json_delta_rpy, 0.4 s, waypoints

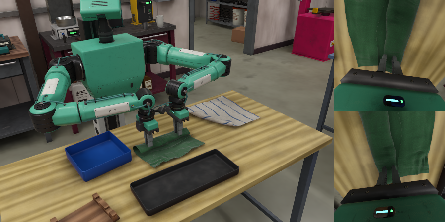R 550 -51 39, 0 0 -100, 100 1 0, 14. L 550 101 40, 1 0 -100, -100 0 -1, 16. Base. Camera 1462 -489 736, -76 44 -48, 53 85 -4

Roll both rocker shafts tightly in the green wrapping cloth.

{"right": {"position": {"x": -28.0, "y": -0.6, "z": -8.5}, "rotation": {"roll": 0.0, "pitch": -0.2, "yaw": 0.2}}, "left": {"position": {"x": -34.2, "y": 1.1, "z": -8.1}, "rotation": {"roll": 0.0, "pitch": -0.2, "yaw": 0.0}}, "base": {"forward": 0.0, "left": -0.1, "turn_left": 0.0}}
